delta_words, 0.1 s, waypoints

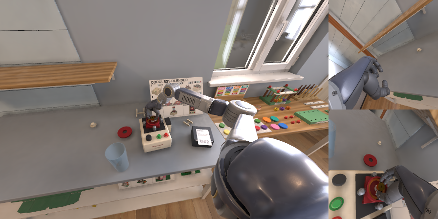R -72 503 535, 0 100 0, -93 0 38, 30, tips 15 24 124, 24 70 126, 6 69 125, -10 41 65, -22 39 59. L -510 321 119, -21 94 27, 57 34 -75, 15, tips 17 -25 106, 17 -68 108, 6 -44 74, -10 -40 66, -21 -39 59. Base. Head -33 39. Camera 654, 0 64 77, 100 0 0

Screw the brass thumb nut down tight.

R down 1 ccw 21 open 1t499500500i500501500m500499500r500500500l501500501 L right 0 close 1i500500500m500500500r500499499l500500499 B500500500
